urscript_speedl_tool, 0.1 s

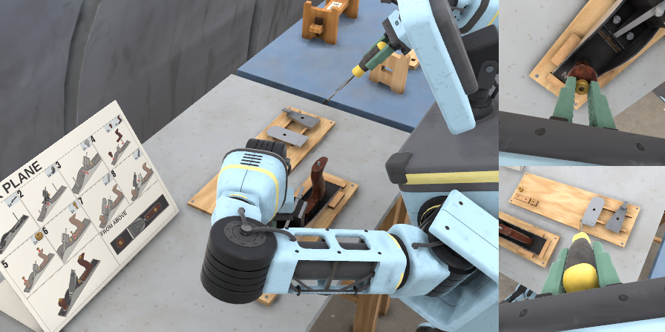R 291 762 1339, -65 76 -4, -5 1 100, 29. L 31 930 909, 1 100 0, 100 -1 -4, 17. Base. Camera 1025, 0 63 78, 100 0 0

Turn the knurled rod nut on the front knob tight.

speedl(in_tool([0.000, 0.000, 0.000, 0.00, 0.00, 0.00]), a=5) # right
rq_move(255) # right
speedl(in_tool([0.001, 0.000, 0.000, -0.01, -0.06, 0.79]), a=5) # left
rq_move(229) # left
set_base([0.000, 0.000, 0.00])
